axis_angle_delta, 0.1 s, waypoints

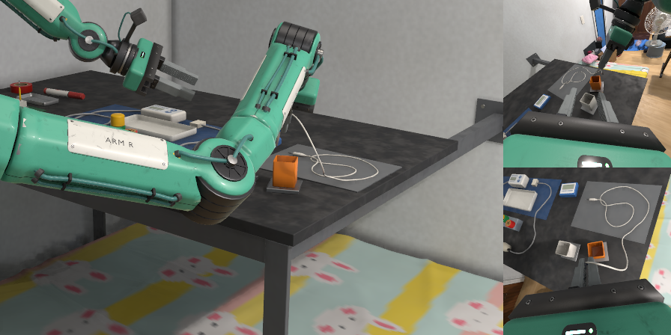R 824 -241 145, 39 40 -83, 52 -84 -16, 5. L 744 -77 206, 65 -64 -41, -76 -51 -40, 40. Camera -430 -1157 570, 75 59 -31, 62 -78 2

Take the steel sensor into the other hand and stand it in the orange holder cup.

right position: 0.1 -0.5 -1.2; rotation: -0.97 -0.06 -0.25 9.6; gripper: 0.0
left position: 0.1 0.0 0.0; rotation: -0.98 0.02 -0.18 0.1
